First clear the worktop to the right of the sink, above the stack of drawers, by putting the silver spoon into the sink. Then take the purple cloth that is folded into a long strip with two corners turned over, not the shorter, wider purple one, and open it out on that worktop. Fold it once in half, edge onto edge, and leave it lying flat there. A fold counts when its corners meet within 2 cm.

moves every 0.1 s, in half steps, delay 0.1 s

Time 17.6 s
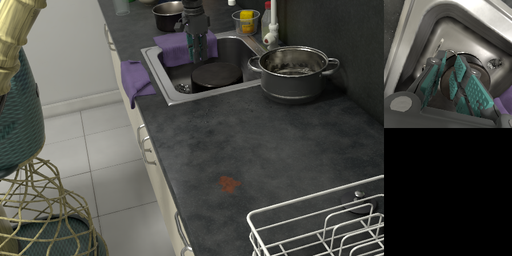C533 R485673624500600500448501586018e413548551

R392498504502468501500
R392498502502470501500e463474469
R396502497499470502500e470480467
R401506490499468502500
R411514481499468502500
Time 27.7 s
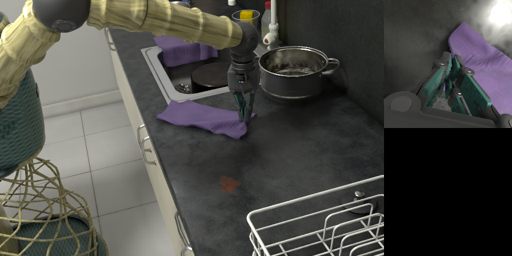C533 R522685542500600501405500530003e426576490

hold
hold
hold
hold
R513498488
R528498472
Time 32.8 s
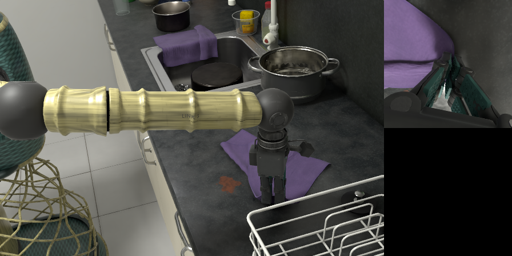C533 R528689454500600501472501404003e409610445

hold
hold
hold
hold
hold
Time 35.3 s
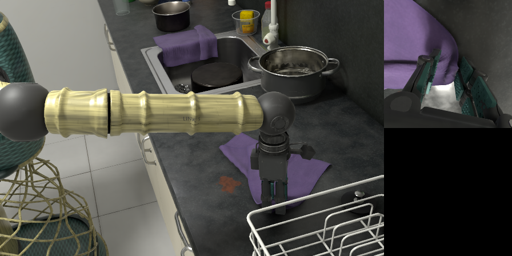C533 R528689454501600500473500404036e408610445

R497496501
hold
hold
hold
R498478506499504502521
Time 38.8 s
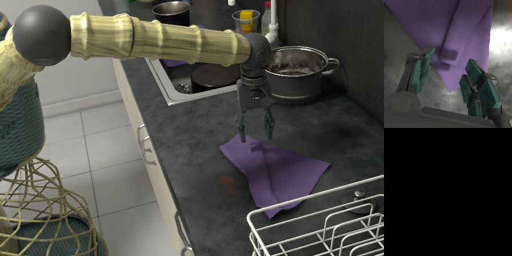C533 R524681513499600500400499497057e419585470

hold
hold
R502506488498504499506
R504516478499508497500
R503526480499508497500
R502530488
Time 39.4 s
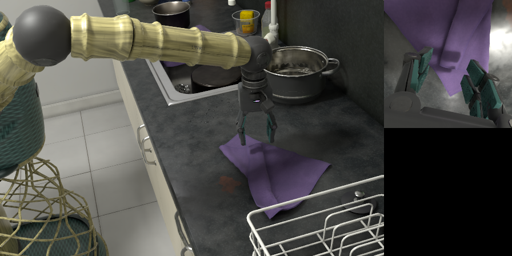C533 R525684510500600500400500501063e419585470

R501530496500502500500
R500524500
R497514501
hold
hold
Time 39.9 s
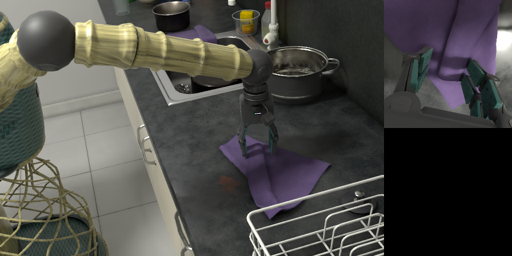C533 R525690509500600500400500502063e420587470

hold
R500498500500500500460
R500500500500500500460
R499500502500500500460
R499498502500500500463
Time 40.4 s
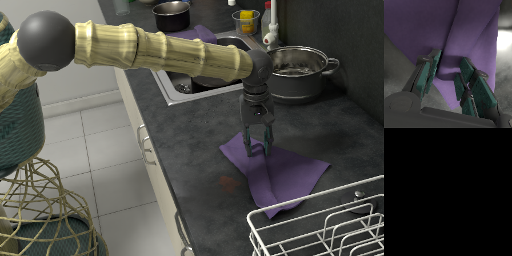C533 R525690509500600500400500502022e420587470

hold
hold
hold
hold
hold
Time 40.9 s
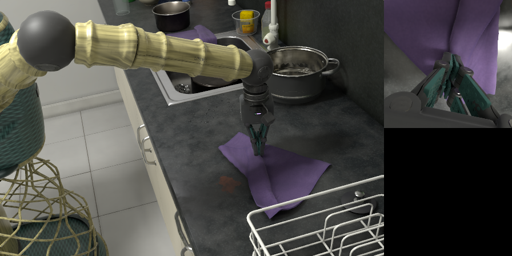C533 R525690509500600500400500502000e420587470

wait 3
R493490502500500500540e494500493
R489480502500500500540e490496492
R491482501500500500540e493496495
R497492501499500502535e498500499
hold
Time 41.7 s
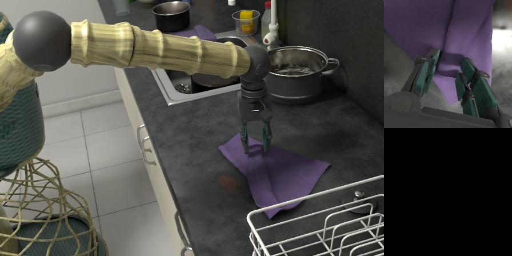C533 R524687509500600500400500502050e419587469

R500502500500500500500
hold
hold
R499498502
hold
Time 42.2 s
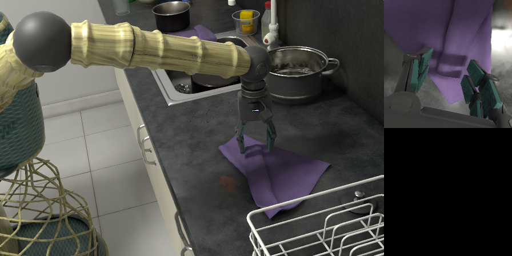C533 R524687509500600500400500502062e419587468

hold
R499510502
R501522503
R501518503
R500506500
hold
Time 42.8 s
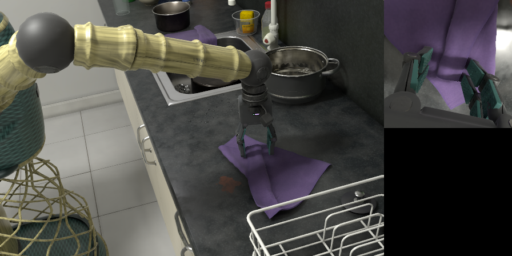C533 R524691509500600500400500502062e420588469

hold
R499500502500500500460
R499500502500500500460
R499498502500500500460
R499498502500500500460
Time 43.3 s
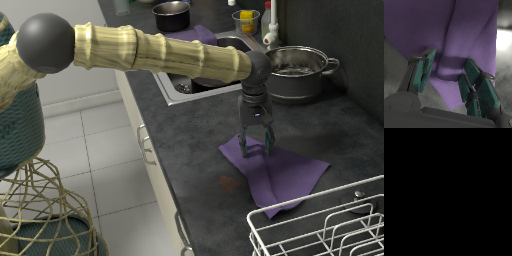C533 R524691509500600500400500502028e420588469

hold
hold
hold
hold
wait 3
R500492500498500499534
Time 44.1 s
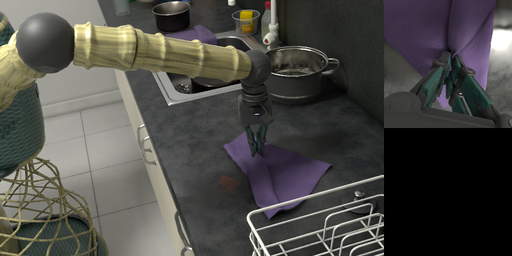C533 R524690509500600500400500502006e420588469

R500484500
R497486501
hold
hold
hold
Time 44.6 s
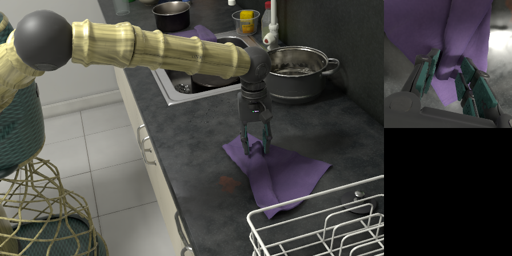C533 R524688509500600499400500502040e419587469

hold
hold
R506498502502500501500
R512500502
hold
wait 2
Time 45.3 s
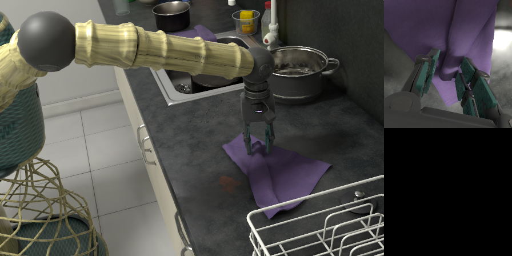C533 R526689509500600500400500502040e420588470

R499498502501500498461
hold
hold
hold
hold
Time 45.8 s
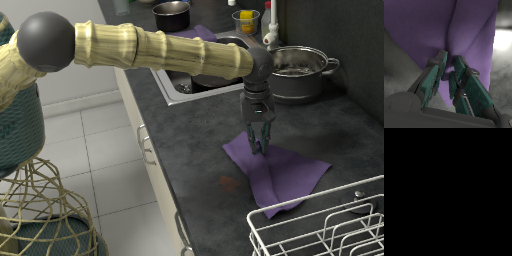C533 R526688509500600501400500502003e420588469

hold
hold
hold
hold
R491480496499494502500
R481458493499488502500
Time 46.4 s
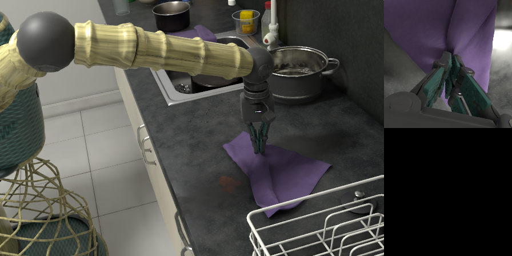C533 R525687509500600500400500500003e419587469

R466440487500482500500
R453436482500476500500e451488460
R442440478499470502500e442494450
R436448476499466502500e439500447
R431460474499464502500e436508444
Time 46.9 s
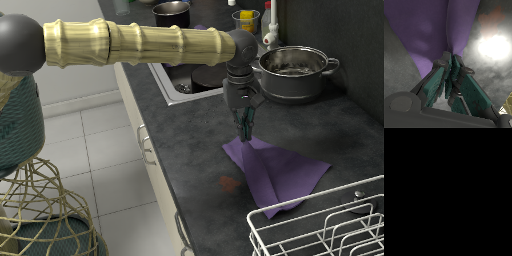C533 R513672504500600500403500477003e405585458

R425474472499464502500e435518439
R426502470499464502500
R430524471499462502500
R433542473499462502500
R438546477500466500500e455558444
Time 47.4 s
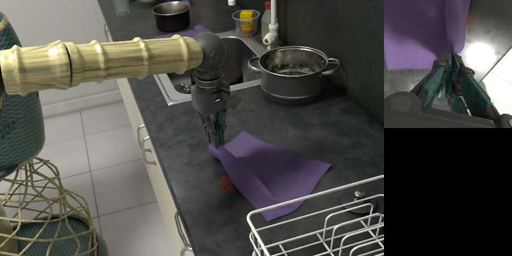C533 R494674496500600500416500446003e389593441

R449542487500474500500e469562452
R463536495499480502500e483584453
R471534498499482502500e491614450
R470534499500488500500e490622453
R466532506e490608464
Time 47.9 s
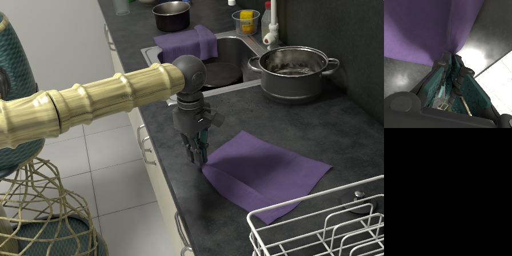C533 R483684493500600500427500431003e383619428

R463530518e492586476
R467524524497502501500e496570483
R474514522e501550492
R484506513499502502500e498526495
Re497512497
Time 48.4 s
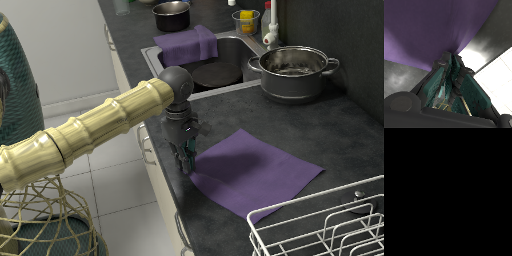C533 R476690497499600500426499432003e382634424

hold
hold
hold
hold
R502504494
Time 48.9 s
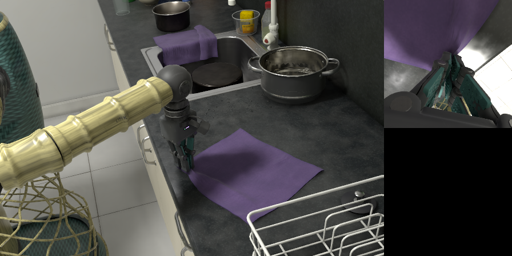C533 R476690497499600500426499433003e381635424

R501504496
hold
R499498504
hold
hold
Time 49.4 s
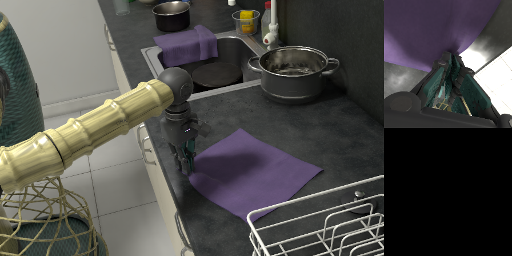C533 R476690497499600500426499432003e381636424

hold
hold
R500500500500500500532
R499498502
hold
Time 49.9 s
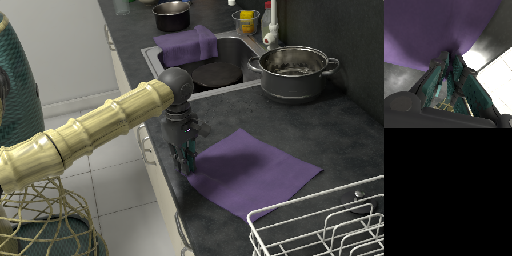C533 R476691497499600500426499433032e381636423

hold
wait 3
R499498502
R499496504
R498496506
hold
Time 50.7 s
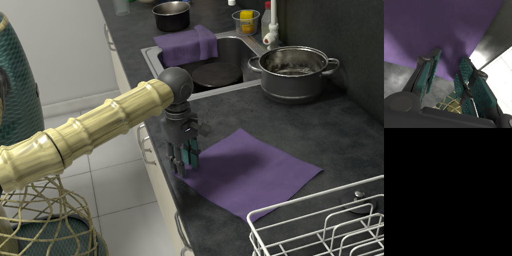C533 R476690497499600500426499432036e381635424

hold
hold
R500478500500498500515e501512498
R501456498501496498500e499514497
R510450485501490498500e501514498
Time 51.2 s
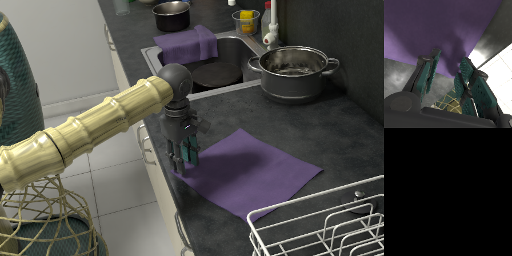C533 R476686497500600500427500431050e381637423

R523454466500482500500e504514500
R543468443500474500500e508518501
R555482427498468499500e508516501
R560488420498464499500e513502505
R560488420498462499500
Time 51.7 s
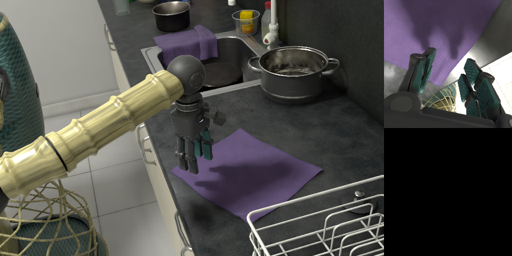C533 R488678481499600501447500415051e384640424

R559488422499464497500
R559488422499464497500
R555492427499466497500
R553498434499468497500
R549512437496472499500
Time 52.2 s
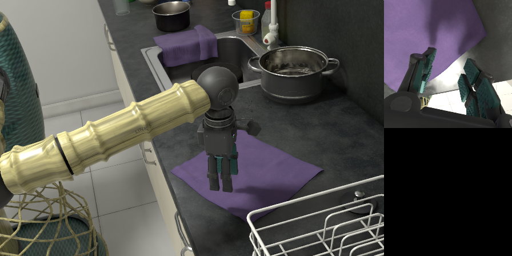C533 R503677460500600501476501403051e388634427

R546520440496478499500
R537520452499482497500
R527514469499488497500
R511506487497494497500
hold
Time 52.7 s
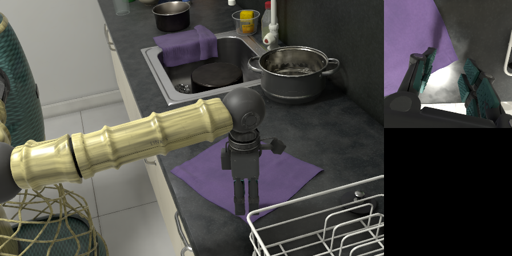C533 R512681447500600501491501400051e393630429

R497496507498500499500
hold
R499498508
R500506506503502499500
R502518505507506498500
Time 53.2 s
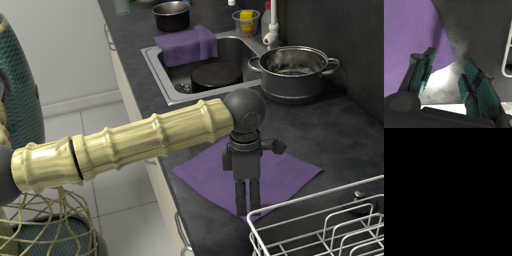C533 R512682448500600501490501400051e392630429

R502528501506506500500
R502534501504504500500
R500534500
R498530499
R498518499
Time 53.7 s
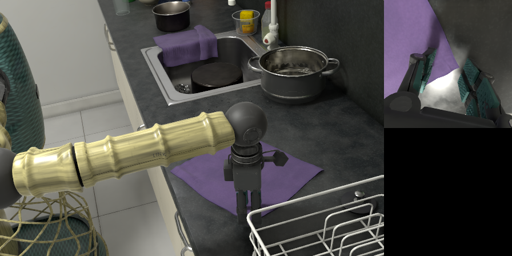C533 R513689448501600504487504401051e392632429

hold
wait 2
R499500504
R499502504
R499504504
R499506504
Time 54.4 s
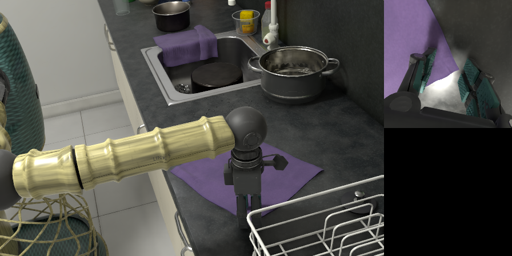C533 R513691448501600505487505401051e392632429

hold
R499504502
R499506502
hold
hold
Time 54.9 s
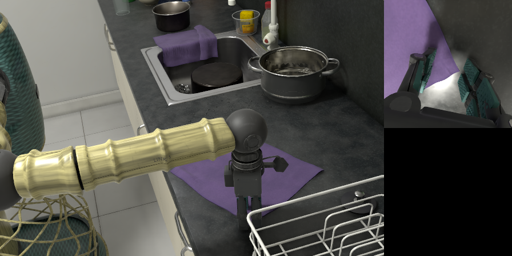C533 R513692448501600504487505401051e392633429

hold
R497500501500500500460
R497500501500500500460
R499500504500500500460
R499502504500500500461
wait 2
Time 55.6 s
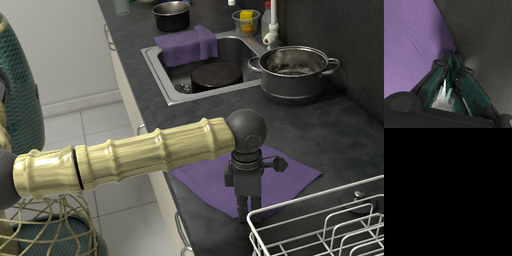C533 R513692448501600505487505401003e392633429

hold
hold
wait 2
R499504502
hold
hold
